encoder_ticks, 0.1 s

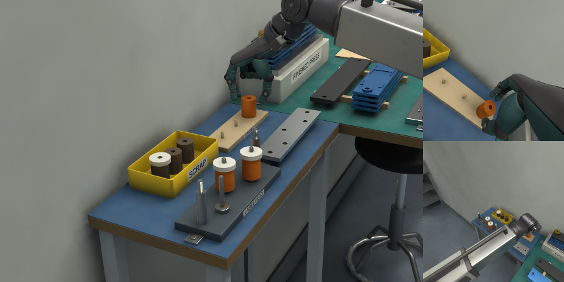R joints -1 98 181 10 -63 -17, 806 63 58, 0 0 -100, 96 29 0, 46, tips 15 17 122, 23 78 123, 6 78 122, -8 31 78, -18 32 70. Torso joints 465. Base. Camera -22 962 575, 65 -61 -45, -70 -71 -4
2032,3164,181,2165,1336,1855,46,15,17,122,23,78,123,6,78,122,-8,31,78,-18,32,70,465,0,0,2048

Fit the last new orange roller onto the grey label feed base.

2032,3157,179,2165,1344,1853,45,15,17,122,23,77,123,6,78,122,-8,31,78,-18,33,71,465,0,0,2048
